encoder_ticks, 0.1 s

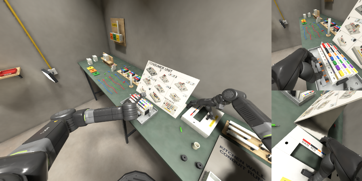R joints 54 48 -44 68 79 -74 -40, 549 -369 37, -11 -12 -99, 67 72 -16, 96, tips 15 -31 112, 21 124 112, 4 124 114, -13 125 110, -29 121 89. L joints 57 31 -74 117 15 -101 131, 485 93 76, 39 -32 -87, -64 -77 0, 17, tips 16 -23 124, 15 -66 126, 7 -45 65, -10 -42 58, -21 -41 53. Torso joints 324. Base. Head 10 39. Camera 87 13 576, 75 13 -65, 17 -99 0
2666,2596,1546,2819,2949,1211,1589,96,15,-31,112,21,124,112,4,124,114,-13,125,110,-29,121,89,2694,2400,1205,3378,2220,896,3535,17,16,-23,124,15,-66,126,7,-45,65,-10,-42,58,-21,-41,53,324,0,0,2048,2158,2491

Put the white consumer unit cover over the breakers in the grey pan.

2667,2594,1546,2821,2947,1211,1592,96,15,-32,111,21,124,112,4,124,114,-13,125,110,-29,121,88,2694,2400,1205,3378,2221,896,3535,2,15,-29,123,16,-60,124,7,-45,64,-10,-42,58,-21,-40,53,324,0,0,2048,2157,2491
